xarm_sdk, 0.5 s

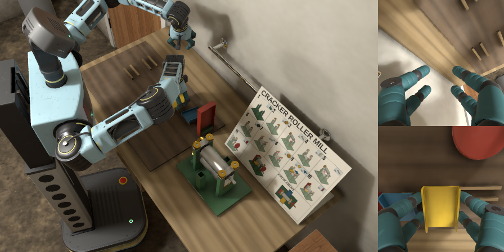R 459 81 900, 0 0 -100, -34 94 0, 50, tips 18 -33 131, 19 33 131, -19 33 131, -19 -33 131. L 534 262 1042, 13 31 -94, -92 38 0, 35, tips 19 25 131, 19 -25 131, -19 -25 131, -19 25 131. Base. Camera 251 -876 2119, 15 55 -82, 96 -27 -1
right.set_servo_cartesian([459.0, 80.5, 899.6, 179.8, 0.2, -160.1])
right.set_gripper_position(382)
right.move_thumb(18.1, -33.2, 130.5)
right.move_index(18.6, 33.2, 130.8)
right.move_middle(-18.6, 33.5, 130.9)
right.move_ring(-18.6, -33.0, 130.9)
left.set_servo_cartesian([534.0, 262.1, 1042.3, 179.8, 19.8, -112.7])
left.set_gripper_position(263)
left.move_thumb(18.5, 25.3, 130.6)
left.move_index(18.6, -25.4, 131.2)
left.move_middle(-18.6, -24.6, 131.0)
left.move_ring(-18.6, 24.7, 130.9)
base.move(0.0, 0.0, 0.0)

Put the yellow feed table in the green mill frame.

right.set_servo_cartesian([458.5, 79.9, 919.0, 179.8, 0.1, -160.1])
right.set_gripper_position(270)
right.move_thumb(19.1, -22.7, 128.6)
right.move_index(18.6, 15.2, 126.8)
right.move_middle(-18.6, 15.0, 126.9)
right.move_ring(-18.6, -14.9, 126.9)
left.set_servo_cartesian([533.9, 262.1, 1042.4, 179.9, 19.8, -112.7])
left.set_gripper_position(262)
left.move_thumb(18.5, 25.2, 130.6)
left.move_index(18.6, -25.3, 130.4)
left.move_middle(-18.6, -24.2, 130.6)
left.move_ring(-18.6, 25.0, 131.0)
base.move(0.1, -0.2, 0.0)
